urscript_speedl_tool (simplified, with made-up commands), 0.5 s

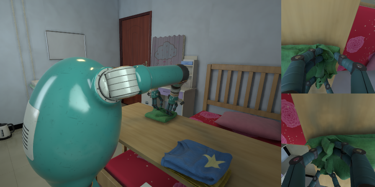R 231 413 1086, -3 96 26, -69 17 -70, 29, tips 0 -24 145, 12 22 146, -12 22 147. L 152 412 1196, 27 96 -2, 67 -17 73, 27, tips 0 23 145, 12 -21 147, -12 -22 146. Base. Camera 1273, 0 24 97, 100 -1 0

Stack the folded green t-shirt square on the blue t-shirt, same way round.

right: speedl(in_tool([0.000, -0.005, -0.002, 0.00, 0.00, 0.00]), a=5)
right: rq_move(198)
right: set_thumb([0.000, 0.000, 0.000])
right: set_index([0.000, 0.000, 0.000])
right: set_middle([0.000, 0.000, 0.000])
left: speedl(in_tool([0.000, 0.005, -0.002, 0.00, 0.00, 0.00]), a=5)
left: rq_move(197)
left: set_thumb([0.000, 0.000, 0.000])
left: set_index([0.000, 0.000, 0.000])
left: set_middle([0.000, 0.000, 0.000])
set_base([0.000, 0.000, 0.000])
